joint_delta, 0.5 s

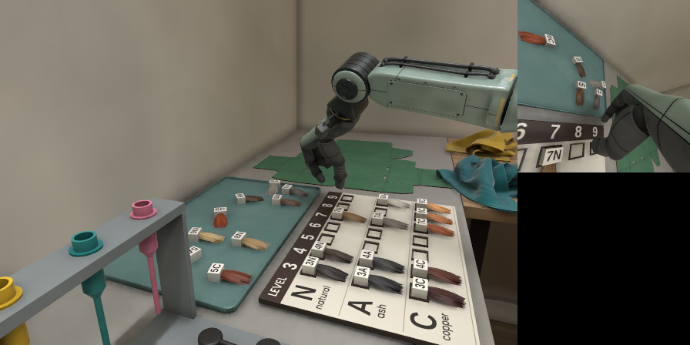R joints -57 2 95 -25 -68 14, 414 363 870, 16 -26 -95, 76 65 -5, 23, tips 20 27 149, 20 85 150, 8 53 89, -14 49 80. Torso joints 788. Base. Camera -369 423 1149, 94 12 -32, 12 -99 -3

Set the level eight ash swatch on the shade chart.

R568577397667621223499t500500500i500500500m500500500r500500500
